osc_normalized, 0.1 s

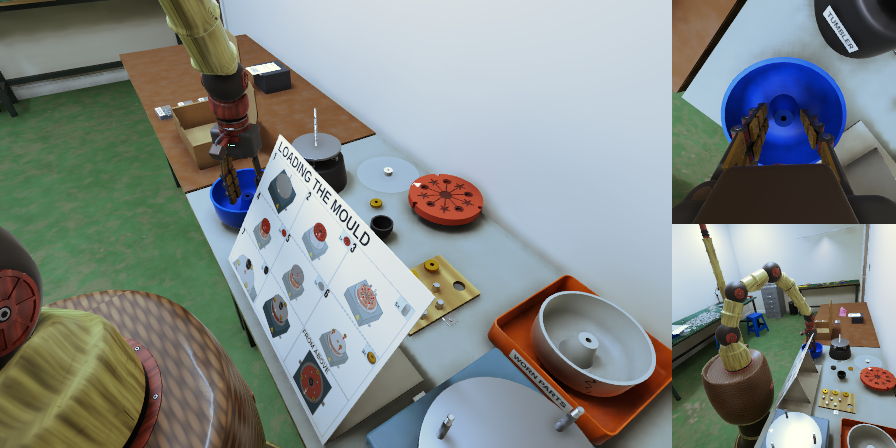R 451 385 55, -1 0 -100, 59 -80 0, 54. Base. Camera 141 -269 613, 49 54 -69, 74 -67 1

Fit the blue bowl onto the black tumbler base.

[0.000, 0.000, 0.000, 0.000, 0.000, 0.000, 0.80, 0.000, 0.000, 0.000]
